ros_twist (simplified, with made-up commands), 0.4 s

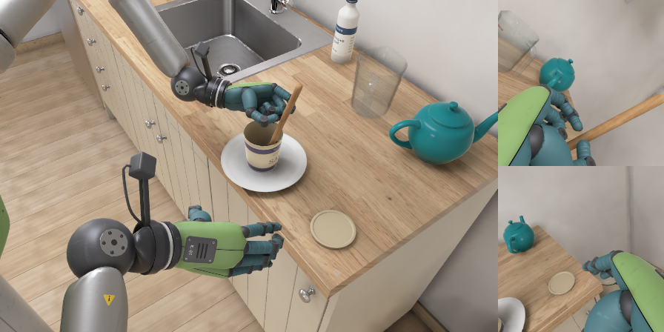R 496 29 1106, 26 72 -64, 94 -34 -1, 96, tips 15 -18 120, 21 108 123, 4 112 122, -13 113 118, -28 110 98. L 596 273 1091, 54 -83 -14, -84 -54 -1, 6, tips 18 -31 106, 18 -59 107, 6 -45 63, -11 -43 56, -22 -42 51. Camera 498 -331 1630, 3 67 -74, 100 -4 0

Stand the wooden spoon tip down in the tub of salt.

right_twist: {linear: {x: 0.000, y: 0.000, z: 0.000}, angular: {x: 0.00, y: 0.00, z: 0.00}}
right_gripper: {position: 0.096}
right_thumb: {thumb_x: 0.000, thumb_y: 0.000, thumb_z: 0.000}
right_index: {index_x: 0.000, index_y: 0.000, index_z: 0.000}
right_middle: {middle_x: 0.000, middle_y: 0.000, middle_z: 0.000}
right_ring: {ring_x: 0.000, ring_y: 0.000, ring_z: 0.000}
right_little: {little_x: 0.000, little_y: 0.000, little_z: 0.000}
left_twist: {linear: {x: -0.060, y: 0.097, z: 0.019}, angular: {x: 0.00, y: 0.00, z: 0.00}}
left_gripper: {position: 0.038}
left_thumb: {thumb_x: -0.010, thumb_y: 0.045, thumb_z: 0.023}
left_index: {index_x: -0.008, index_y: -0.051, index_z: 0.020}
left_middle: {middle_x: 0.000, middle_y: 0.004, middle_z: 0.022}
left_ring: {ring_x: 0.000, ring_y: 0.004, ring_z: 0.016}
left_little: {little_x: 0.002, little_y: 0.005, little_z: 0.014}
